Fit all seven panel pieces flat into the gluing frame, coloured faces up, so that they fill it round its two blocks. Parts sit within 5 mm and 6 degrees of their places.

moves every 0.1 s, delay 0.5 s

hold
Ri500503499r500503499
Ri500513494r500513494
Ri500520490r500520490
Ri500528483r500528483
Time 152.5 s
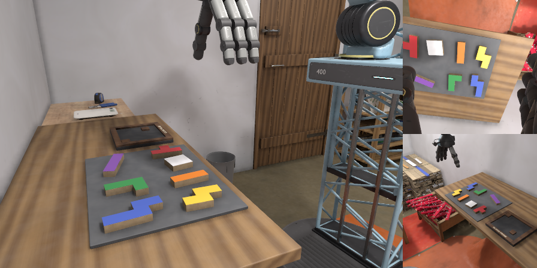C518 R507504417500600500548500412152t500408676i530590678m500590678r470590678e581373482

Ri500521485r500521485
Ri500511491r500511491
Ri500505496r500505496
hold
Ri500507494r500507494
R498501498t500504500m500497500
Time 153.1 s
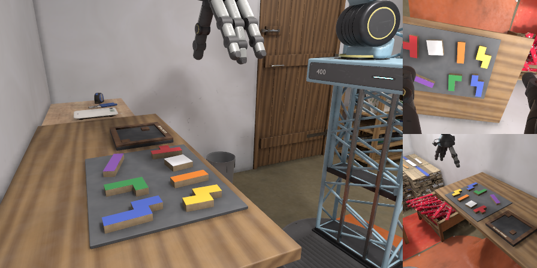C518 R507504417500600500547500412152t500407676i530616665m500590678r470616665e581373482

R494503495t500507500m500493500
R488510490t500510500m500490500
R481518484500501500500t500510499m500490499
R476526479t500510499m500490499
R473532477499501500500t500508500m500490500
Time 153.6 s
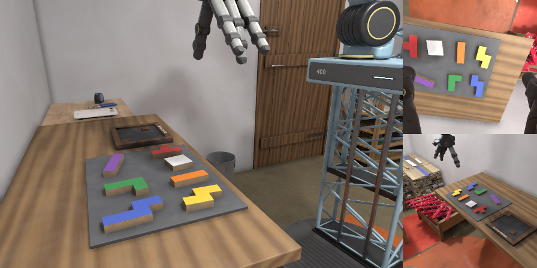C518 R507504417500600500547500412152t500408676i530623659m500590678r470623659e581373482

R473536476499501500500t500506500m500490500
R472539477t500506500m500489500
R472542476t500507500m500489500
R472544476499501500500t500508500m500489500
R472546476t500508499m500489500
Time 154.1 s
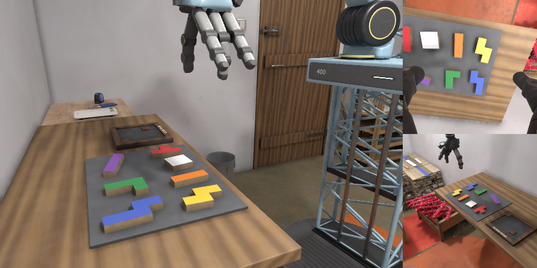C518 R498512410500600500547500412129t500422676i530625657m500574678r470625657e570379477

R472547476499501501500t500508500m500489500
R472549476499501501500t500508500m500495500
R473550476499501501500t500509500m500496500
R474550477499501501500t500510500
R476546479499501501500t500510500m500498500
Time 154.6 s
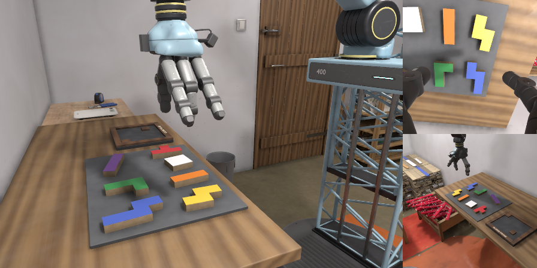C518 R483534397502600499545498411103t500432676i530625657m500558678r470625657e549396466

R481536484t500501500i500499501m500493500r500499501
R487523489t500511499i500496503m500478497r500496503
R493511494t500502500i500500499m500501500r500500499
Rt500502500i500501498r500501498
Rt500499500
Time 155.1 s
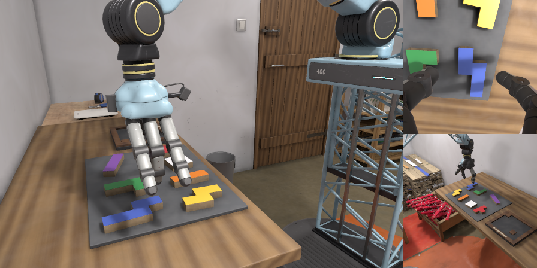C518 R468560385502600499543498410083t500444676i530625657m500550678r470625657e533420453

Ri500502499r500502499
Ri500500501r500500501
R500504501i500500501r500500501
R500511501500501500500
R500516501
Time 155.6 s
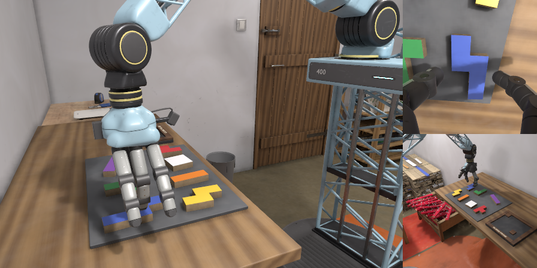C518 R463569380501600498543498410073t500450676i530623657m500546678r470623657e528432448

R500518500m500499500
R500515500t500504500m500496500
R500511500t500507500m500493500
R500505500t500510500m500490500
Rt500501500m500498500
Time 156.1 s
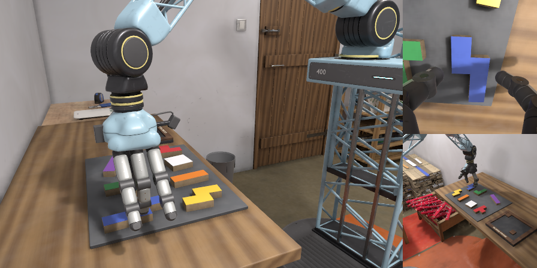C518 R463572381501600498542498409076t500449676i530624658m500549678r470624658e527433448

Rt500504499i500500499m500494499r500500499
Rt500507499i500496503m500489498r500496503
Rt500512498i500493506m500482497r500493506
Ri500493505m500484497r500493505
R500497500t500512498i500495504m500484497r500495504
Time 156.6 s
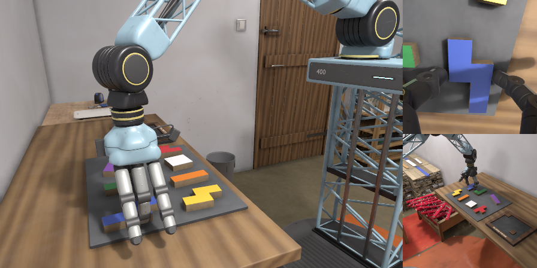C518 R463578381501600498542498409062t500456676i530623658m500541678r470623658e526437446

R500494500i500495503r500495503
R500489500i500493504r500493504
R500485500
R500484500i500493504r500493504
R500488501i500493504r500493504
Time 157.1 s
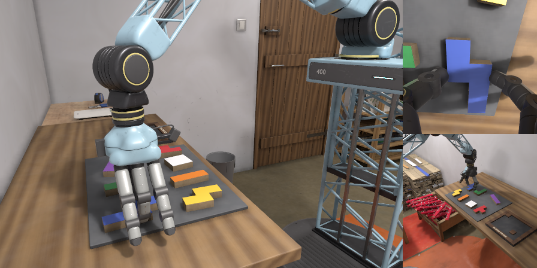C518 R463578381501600498542498409058t500457676i530613667m500538678r470613667e526437446

R500493500
R500497500i500495502r500495502
hold
Ri500497501r500497501
Ri500497501r500497501
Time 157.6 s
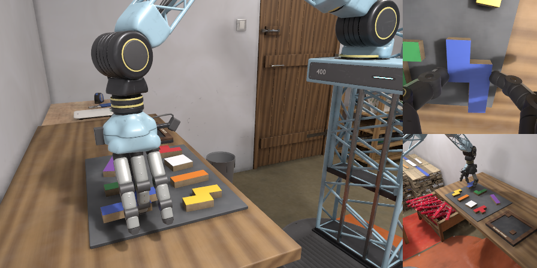C518 R463572381501600498542498409058t500458676i530604672m500539678r470604672e527434447

R498498505500502500500
R496496513500505500500
R492493527500510500500
R488491543500516500500
R485490554499520500500
R484490560500522500500
R483492562500523500500
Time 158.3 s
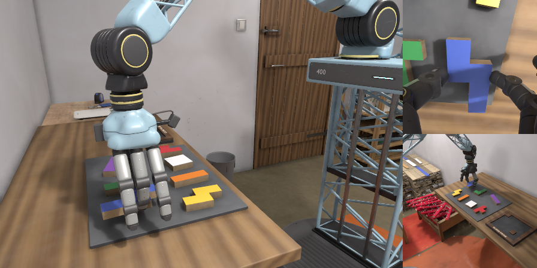C518 R463570381501600498541498409058t500458676i530596676m500539678r470596676e528432448

R483496561500524500500
R482498562501524500500
R482500563501523500500
R482499562501523500500
R482499562500524500500
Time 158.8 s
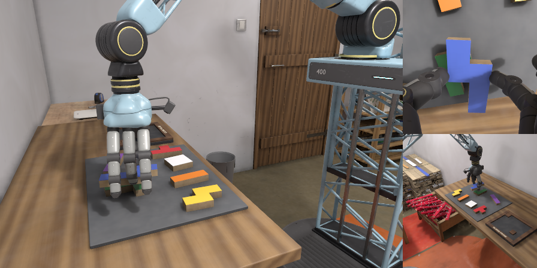C518 R456566404500600497512497401058t500458676i530595676m500539678r470595676e528424460

R482499562500524500500
R483500562501523500500
R483500562501523500500
R482501561500523500500
R482503562500523501500
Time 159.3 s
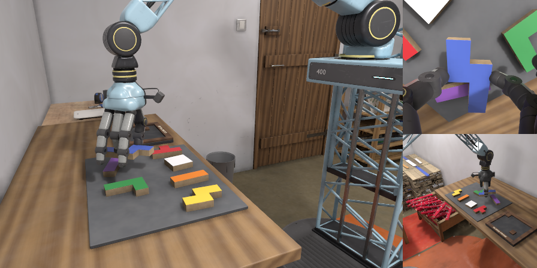C518 R447565438499600498469498405058t500458676i530595676m500539678r470595676e527419473

R483507562501524501500
R484509558501522500500
R485511553501520500500
R488510542500516500500
R492507526500510501500
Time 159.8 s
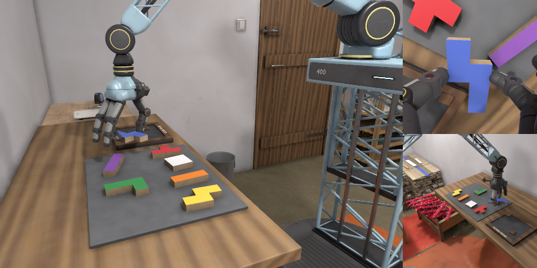C518 R438565471498600498431498427058t500458676i530595676m500539678r470595676e525420486

R496503514501505501500
hold
hold
R500500499
hold
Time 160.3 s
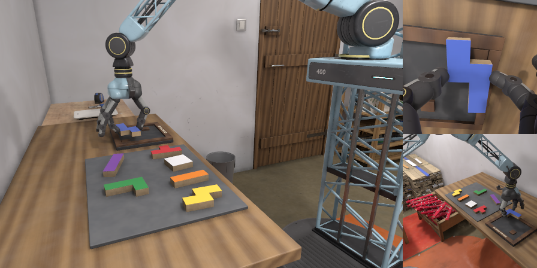C518 R430570500498600499409498459058t500458676i530595676m500539678r470595676e520427497

R500500500
R501500501499500500500
R501501502
R500503502
R500505500499500500500
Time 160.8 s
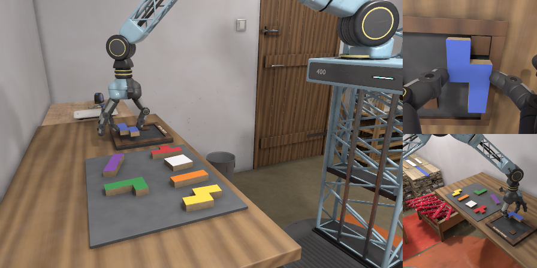C518 R429571504497600500407498463058t500458676i530595676m500539678r470595676e520429497

R500506500
R500505501
R500504500
R501504500
R501505500
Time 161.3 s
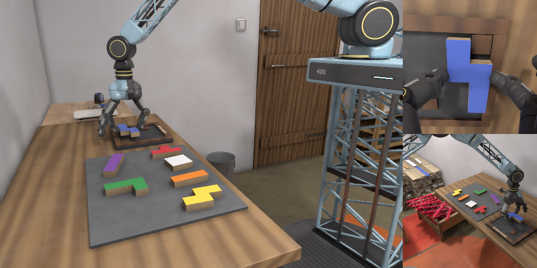C518 R429572504497600499407497463058t500458676i530595676m500539678r470595676e520429499

R500505499
R499504497
R499502498
R500501499
hold
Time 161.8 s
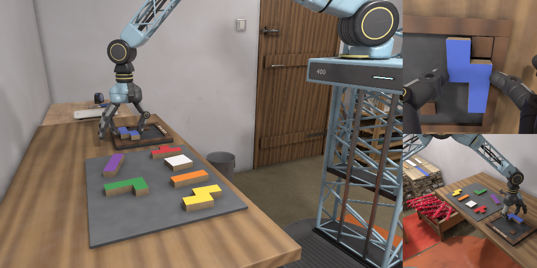C518 R429575504497600498407497463058t500458676i530595676m500539678r470595676e519431499

hold
Rt500507499m500490498
R500501500t500501500m500498500
Rt500499500m500501500
hold
Rt500499500m500501500
Rm500502500
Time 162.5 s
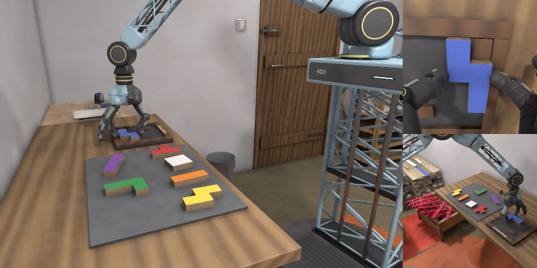C518 R428576503497600498407497463058t500458676i530595676m500539678r470595676e518432499

Rt500497500m500505501
Rt500496500m500506501
Rt500497500
Rt500499500m500506501
Rm500505500
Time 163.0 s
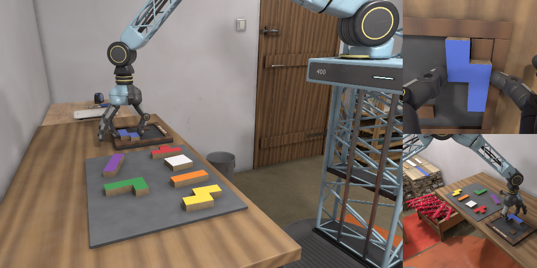C518 R428576503497600498407497463061t500455676i530595676m500540677r470595676e518432499

Rm500505500
hold
hold
hold
R500497500
R500492500m500501501
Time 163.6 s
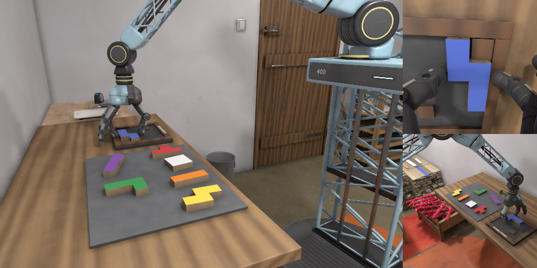C518 R428576503497600498407497463069t500452676i530595676m500544678r470595676e518432499

R500486500i500508496m500499500r500508496
R500483500500500501500i500519490m500498500r500519490
R501483500498500505500i500520488r500520488
R503485500496500509500i500518488r500518488
R505490500496500511500i500512491r500512491
R504496499496500510500i500508493r500508493
R502500499497500506500
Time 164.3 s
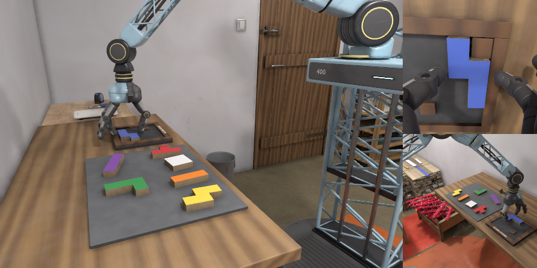C518 R428573503497600498407497463070t500453676i530596675m500547678r470596675e519430499

Ri500502498r500502498
Ri500503497r500503497
Ri500503497r500503497
Ri500503497r500503497
R500502500i500503497r500503497
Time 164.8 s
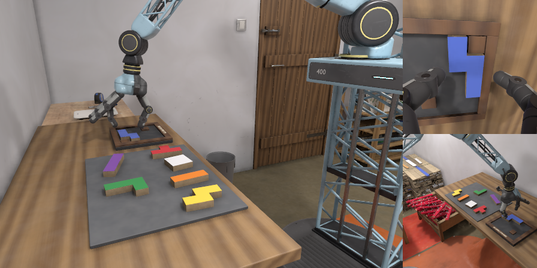C518 R430567503483598493409481464070t500452676i530623659m500546678r470623659e525420504

R500505500i500503497r500503497
R499506500
R499506500i500503497r500507494
R500505499i500504497
R500506499r500508493
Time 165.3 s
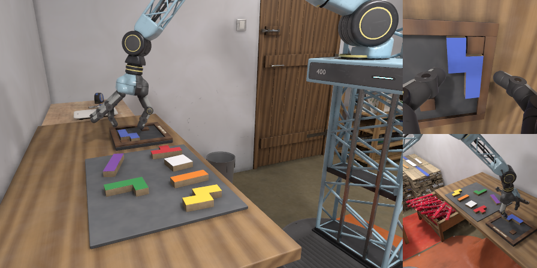C518 R430567503481598492409479464070t500452676i530619662m500546678r470619662e526419506

R500506499r500503497
R500506500i500505496
R500505500i500505496
R500505500i500504496
R500505500
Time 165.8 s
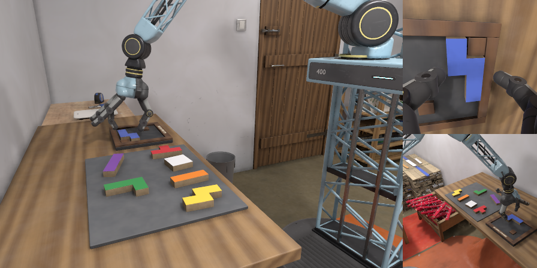C518 R429570503481598492409479464070t500452676i530617664m500546678r470622660e525421506

R500504500i500503497
R499502499i500503497
R497501499
R496500498i500505496
R497500499
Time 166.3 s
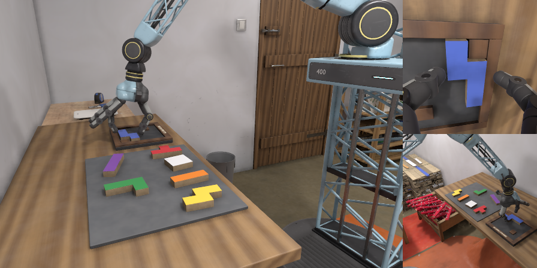C518 R429573503481598492409479464070t500452676i530623659m500546678r470625657e523423506

Ri500503497
Rt500501500
hold
hold
R501499500
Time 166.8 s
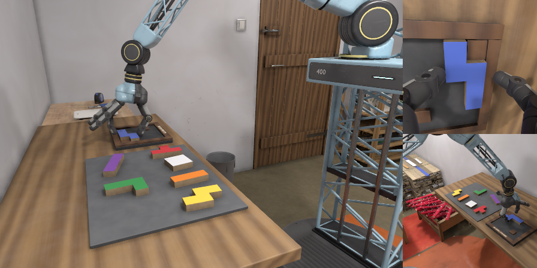C518 R428574502481598492409479464070t500452676i530622660m500546678r470625657e523425506

R502497501
R502492501
R502487500
R501484500
R500485500
R500491500
hold
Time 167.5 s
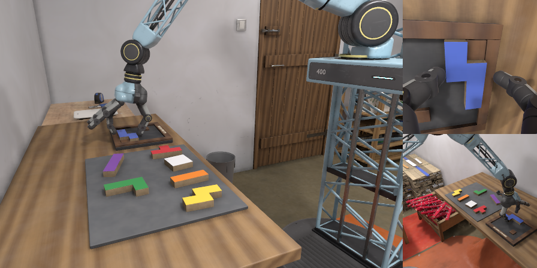C518 R428574502481598492409479464070t500452676i530625657m500546678r470625657e523424506

hold
hold
R505500495t500497500m500503500
R511500488501499499500
R521500476501498498500t500497500
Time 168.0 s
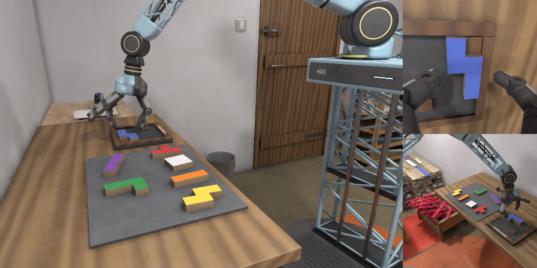C518 R429567503481598492409479464070t500453676i530625657m500546678r470625657e525420505

R529501466501498497500
R535502460502497497500
R537502456502497496500
R539503455502497496500
R538502456502497496500
R538502456502496496500
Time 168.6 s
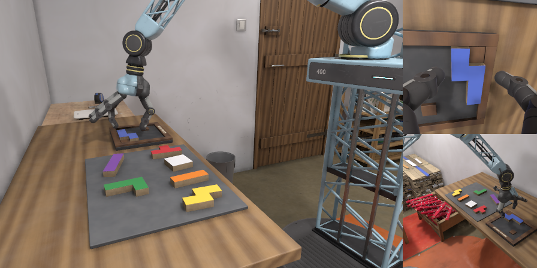C518 R433567497482598492409481462074t500451676i530625657m500548678r470625657e527417502

R537502456502496496500
R538504456502497495500
R538504457502497496500
R535503460502497496500
R531502464501497497500
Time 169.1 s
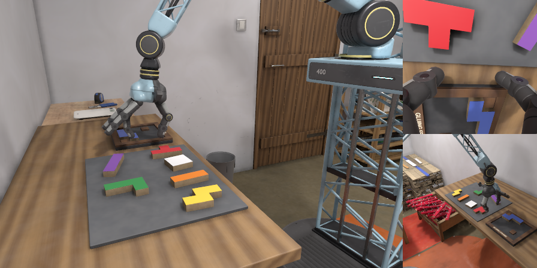C518 R453569475488599495410487457075t500450676i530625657m500548678r470625657e532410486

R522502475501498497500
R513501485
R505500494
R502500498
hold
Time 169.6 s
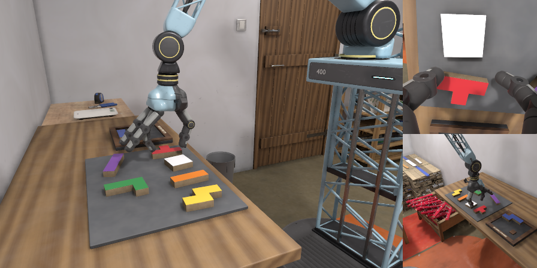C518 R473570451495600498413495452075t500450676i530625657m500548678r470625657e539406469

hold
R499505500
R499511500
R500515500
R500514500t500502500m500498500
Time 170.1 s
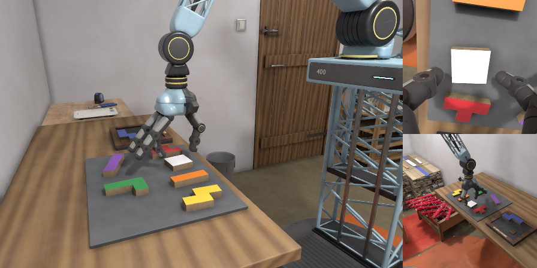C518 R480571444498600499413498450075t500450676i530625657m500548678r470625657e541405463

R500510500t500505500m500495500
R500507500t500509500m500491500
Rt500510500m500490500
Rt500503500i500499501m500496500r500499501
Rt500506499i500494505m500491499r500494505
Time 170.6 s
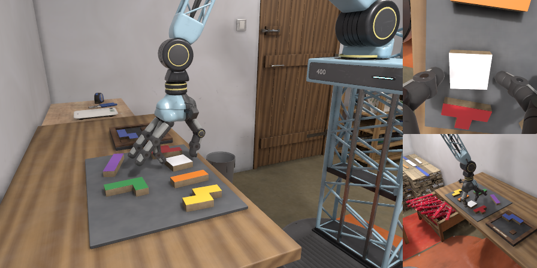C518 R479576443498600499413498450075t500450676i530625657m500548678r470625657e539408462

Rt500510498i500493506m500484497r500493506
Ri500492506r500492506
Rt500512498i500492506m500483496r500492506
R500496500i500492506m500483496r500492506
R500492500t500512498i500492505r500492505
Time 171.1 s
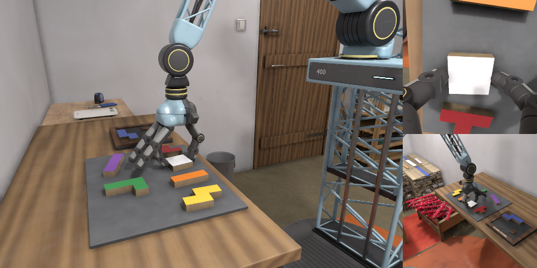C518 R479578443498600499413498450061t500457676i530624657m500541678r470624657e537410462

R500486500i500492505r500492505
R501484500i500492505r500492505
R501486500i500492505r500492505
R500489500i500492505r500492505
Ri500493503r500493504
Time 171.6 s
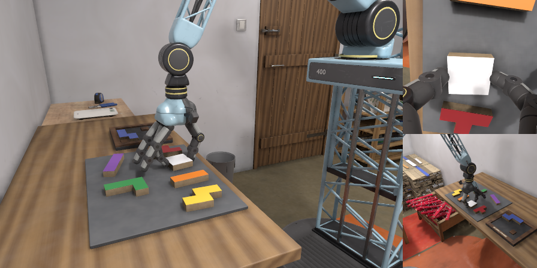C518 R479577443498600499413498450058t500458676i530612667m500539678r470612667e538410462

hold
hold
R497497507500504500500i500498501r500499500
R493494516500511500500
R487492529500520500500
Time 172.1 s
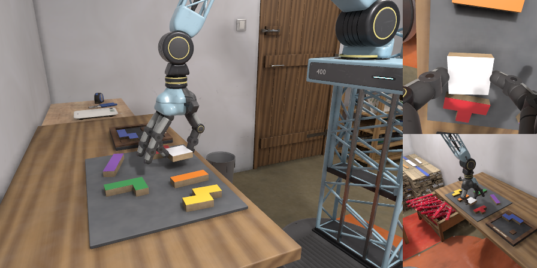C518 R479571443498600499413497450058t500458676i530600674m500539678r470600674e541405463

R483491540500528500500r500498500
R479490549500533500500
R478491553500536500500
R477494554500537500500
R477498553501537500500
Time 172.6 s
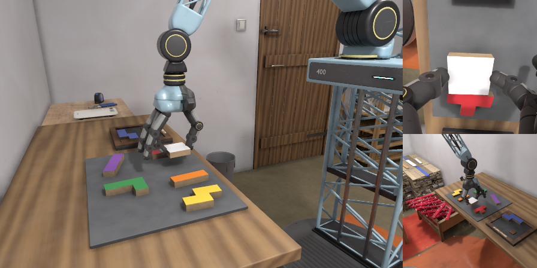C518 R477569448498600499408498460058t500458676i530595676m500539678r470596676e542404464

R477500553501537500500
R477502553501537500500
R477504554501536501500
R477508552501536501500
R479510548500534501500
